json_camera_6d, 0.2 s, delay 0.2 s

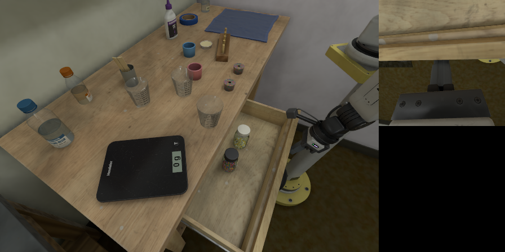R 335 77 572, -33 54 77, 48 -61 63, 0. Camera 599, -5 -61 -79
{"arm": {"position": [0.335, 0.077, 0.572], "rotation": [-0.809, -0.586, 0.056, 0.484, -0.608, 0.630], "gripper": 0.000}}

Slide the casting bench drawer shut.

{"arm": {"position": [0.289, 0.059, 0.591], "rotation": [-0.689, -0.697, -0.199, 0.471, -0.640, 0.608], "gripper": 0.000}}
